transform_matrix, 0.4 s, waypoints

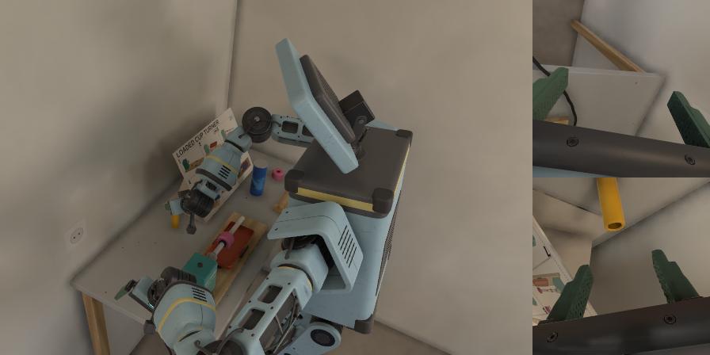R 531 -17 129, 64 -42 -65, 55 83 0, 66. L 380 399 149, 55 2 -83, 83 11 55, 110. Base. Camera -65 911 1135, 24 -76 -61, -90 -40 14
right matrix: -0.538 0.554 0.635 0.531 0.358 0.832 -0.423 -0.017 -0.763 0.000 -0.647 0.129; gripper: 0.066
left matrix: -0.103 0.828 0.550 0.380 0.994 0.108 0.025 0.399 -0.039 0.550 -0.835 0.149; gripper: 0.110
base: 0.000 0.000 0.000

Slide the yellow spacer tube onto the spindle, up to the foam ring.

right matrix: -0.538 0.555 0.635 0.539 0.360 0.832 -0.422 -0.022 -0.762 0.002 -0.647 0.104; gripper: 0.053
left matrix: -0.103 0.829 0.550 0.380 0.994 0.108 0.025 0.399 -0.039 0.549 -0.835 0.149
